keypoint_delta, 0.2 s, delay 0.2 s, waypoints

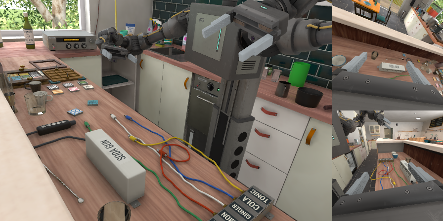R -165 250 1012, 55 7 -83, -81 -21 -55, 110. L 132 73 514, -78 50 -36, -52 -21 83, 110. Camera 526, 4 43 90, 100 -9 0

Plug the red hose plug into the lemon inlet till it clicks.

R500500500 L476563485527527520480518551
